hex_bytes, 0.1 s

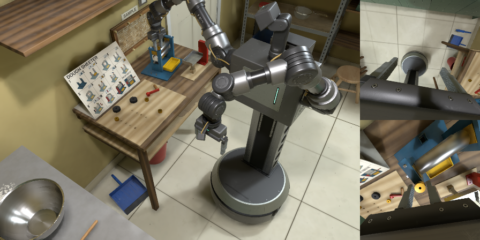R -189 1004 1580, 1 100 0, 74 -1 67, 33. L 76 885 691, 0 100 0, -75 0 66, 110. Base. Camera 1213, -4 73 68, 100 5 0

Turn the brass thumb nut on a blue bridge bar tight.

8018047FC7F5803557B3C800800800800800800000800800800
